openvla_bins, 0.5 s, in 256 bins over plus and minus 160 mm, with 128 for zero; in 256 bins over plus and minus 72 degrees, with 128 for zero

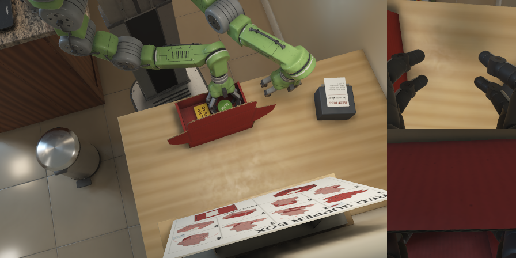R 122 -83 1301, 19 64 75, 95 -31 2, 55, tips 19 -35 146, 18 36 146, -18 34 146, -18 -34 146. L 302 -153 1200, 2 13 99, 95 -30 2, 65, tips 19 40 147, 18 -40 147, -18 -40 147, -18 40 147. Base. Camera 1253, -8 -29 -95

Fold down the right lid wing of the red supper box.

113 103 61 128 128 127 113 128 128 128 128 128 128 128 128 129 128 127 128 128 128 128 128 128 128 131 128 128 128 128 128 128 128 128 128 128 128 128 128 128 128
